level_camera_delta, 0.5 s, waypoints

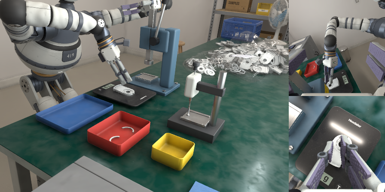R -52 348 946, 50 87 2, 0 2 -100, 16. L -48 93 1142, -68 8 -73, -67 32 66, 120. Camera 424, 3 41 91, 100 -7 0

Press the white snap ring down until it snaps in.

R446442499501500478565 L500500500
